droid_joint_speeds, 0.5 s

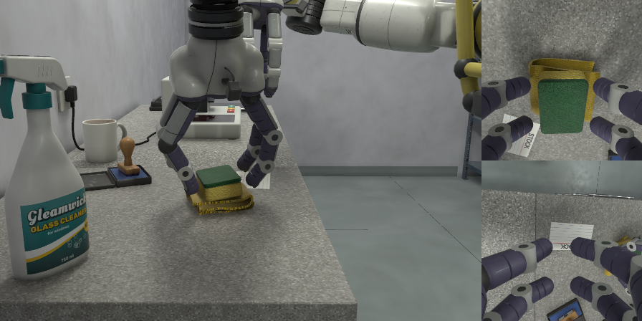R joints 96 37 -75 106 106 -88 -22, 625 -109 191, 0 34 -94, -6 94 34, 22, tips 29 -24 235, 29 24 234, -29 24 235, -29 -24 234. L joints -65 147 65 98 -63 66 70, 703 159 66, 0 -23 -97, 97 24 -6, 81, tips 29 53 235, 29 -53 235, -29 -53 234, -29 53 235. Torso joints 569. Camera 677 996 291, -1 -97 -24, -100 1 0

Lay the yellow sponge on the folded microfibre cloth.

[0.00, 0.00, 0.00, -0.01, 0.00, 0.00, 0.00, 0.89, 0.000, 0.000, 0.000, 0.000, 0.000, 0.000, 0.000, 0.000, 0.000, 0.000, 0.000, 0.000, 0.22, -0.16, 0.02, 0.09, 0.14, 0.18, -0.07, 0.60, 0.000, 0.000, 0.000, 0.000, 0.000, 0.000, 0.000, 0.000, 0.000, 0.000, 0.000, 0.000, -0.003]
